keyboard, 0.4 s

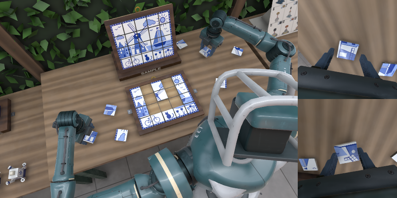R 285 811 684, -1 100 -1, 66 0 -75, 54. L -314 826 224, 0 100 0, 30 0 95, 69. Base. Camera 864, -4 90 44, 100 4 0

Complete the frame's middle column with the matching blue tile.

R> a70 r5 s89 e34 l1 x8
